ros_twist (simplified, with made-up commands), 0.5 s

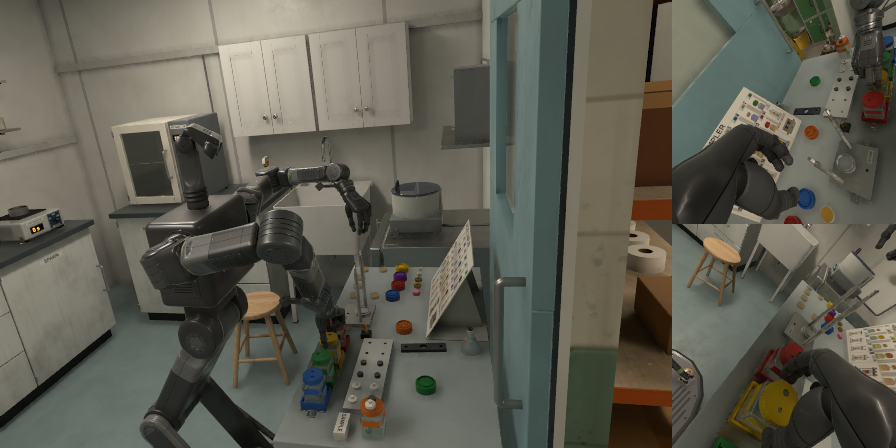R 314 42 93, 1 -1 -100, -2 100 -1, 64, tips 15 7 124, 23 86 126, 6 87 125, -10 40 66, -21 39 59. L 351 415 303, 0 0 -100, -77 64 0, 27, tips 15 -26 125, 24 -67 125, 6 -68 125, -10 -40 66, -21 -39 60. Base. Camera 704 -1139 867, -25 91 -32, 97 23 -10

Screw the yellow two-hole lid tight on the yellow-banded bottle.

right_twist: {linear: {x: -0.005, y: -0.002, z: 0.000}, angular: {x: 0.01, y: 0.00, z: 2.01}}
right_gripper: {position: 0.064}
right_thumb: {thumb_x: 0.000, thumb_y: 0.000, thumb_z: 0.000}
right_index: {index_x: 0.000, index_y: 0.000, index_z: 0.000}
right_middle: {middle_x: 0.000, middle_y: 0.000, middle_z: 0.000}
right_ring: {ring_x: 0.000, ring_y: 0.000, ring_z: 0.000}
right_little: {little_x: 0.000, little_y: 0.000, little_z: 0.000}
left_twist: {linear: {x: 0.001, y: 0.000, z: 0.000}, angular: {x: 0.00, y: 0.00, z: 0.00}}
left_gripper: {position: 0.027}
left_thumb: {thumb_x: 0.000, thumb_y: 0.000, thumb_z: 0.000}
left_index: {index_x: 0.000, index_y: 0.000, index_z: 0.000}
left_middle: {middle_x: 0.000, middle_y: 0.000, middle_z: 0.000}
left_ring: {ring_x: 0.000, ring_y: 0.000, ring_z: 0.000}
left_little: {little_x: 0.000, little_y: 0.000, little_z: 0.000}
cmd_vel: {linear: {x: 0.000, y: 0.000}, angular: {z: 0.000}}
